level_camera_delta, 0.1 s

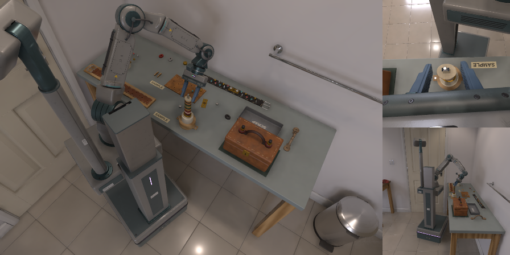R 14 902 798, -31 78 -54, -86 1 51, 50. Base. Camera 1118, 3 82 57, 100 -3 0

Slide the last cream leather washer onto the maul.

R500500500 B500500500
